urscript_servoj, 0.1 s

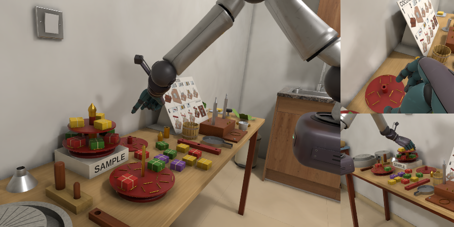R joints -4 48 18 93 87 -52 -1, 681 60 190, 62 11 -77, 18 -98 1, 33, tips 15 14 124, 15 79 126, 6 43 74, -10 40 66, -21 39 60. Torso joints 728. Base. Camera 136 724 395, 50 -83 -25, -84 -53 7
servoj([-0.0761, 0.8341, 0.3214, 1.6225, 1.5231, -0.9056, -0.0229])
rq_move(168)
set_thumb([0.015, 0.014, 0.124])
set_index([0.015, 0.079, 0.126])
set_middle([0.006, 0.043, 0.074])
set_ring([-0.010, 0.040, 0.066])
set_little([-0.021, 0.039, 0.060])
set_torso([0.728])
set_base([0.000, 0.000, 0.0000])

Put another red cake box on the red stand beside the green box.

servoj([-0.0381, 0.8258, 0.3233, 1.6892, 1.5688, -0.8991, -0.0625])
rq_move(179)
set_thumb([0.015, 0.016, 0.124])
set_index([0.015, 0.078, 0.126])
set_middle([0.005, 0.043, 0.074])
set_ring([-0.011, 0.040, 0.066])
set_little([-0.022, 0.039, 0.059])
